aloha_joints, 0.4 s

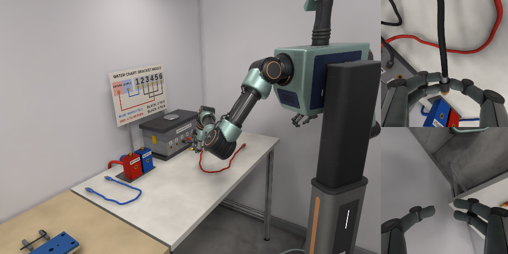R joints -16 7 137 4 -99 -86, 383 -257 144, 37 -3 -93, 1 100 -3, 30, tips 0 -24 129, 12 23 130, -12 23 131. L joints -13 42 119 25 -82 7, 432 405 112, 35 16 -92, -92 23 -31, 11, tips 0 15 129, 12 -12 130, -12 -14 130. Torso joints 853. Base. Camera -749 845 689, 89 -32 -34, -36 -93 -6
[-0.230, 0.725, 2.079, 0.437, -1.437, 0.122, 0.09, 0.000, 0.015, 0.129, 0.012, -0.012, 0.130, -0.012, -0.014, 0.130, -0.284, 0.119, 2.387, 0.063, -1.723, -1.495, 0.24, 0.000, -0.024, 0.129, 0.012, 0.023, 0.130, -0.012, 0.023, 0.131, 0.853, 0.000, 0.000, 0.000]

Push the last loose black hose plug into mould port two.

[-0.018, 0.529, 1.877, 0.354, -1.453, -0.511, 0.00, 0.000, 0.002, 0.121, 0.012, -0.002, 0.125, -0.012, -0.002, 0.124, -0.284, 0.119, 2.387, 0.064, -1.723, -1.494, 0.24, 0.000, -0.024, 0.129, 0.012, 0.023, 0.130, -0.012, 0.023, 0.131, 0.853, 0.000, 0.000, 0.000]
